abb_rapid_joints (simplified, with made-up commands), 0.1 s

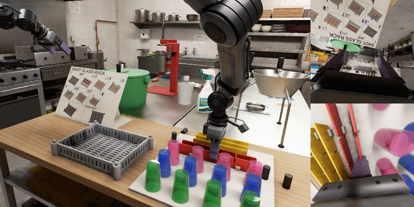R joints 3 54 -33 71 -52 -25 -11, 312 -497 894, -1 -1 -100, -100 9 0, 3. L joints -29 56 -2 138 -13 -53 67, 423 309 1216, 77 0 -64, 0 100 0, 94. Torso joints 715. Base. Camera -406 -550 1307, 88 36 -31, 38 -92 3
T_ROB_R: MoveAbsJ [3.4,54.2,-33.4,70.8,-51.6,-25.3,-11.0], v10, fine, tool0;
T_ROB_R: g_MoveTo 3.1;
T_ROB_L: MoveAbsJ [-28.6,56.4,-2.0,137.7,-12.7,-53.2,66.5], v10, fine, tool0;
T_ROB_L: g_MoveTo 94.0;
Set_torso [715.0];
Set_base [0.0,0.0,0.0];

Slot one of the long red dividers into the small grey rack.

T_ROB_R: MoveAbsJ [1.8,57.3,-31.6,76.3,-54.4,-25.7,-7.0], v300, fine, tool0;
T_ROB_R: g_MoveTo 0.0;
T_ROB_L: MoveAbsJ [-28.5,56.4,-2.1,137.7,-12.6,-53.2,66.4], v10, fine, tool0;
Set_base [-0.2,0.1,0.0];
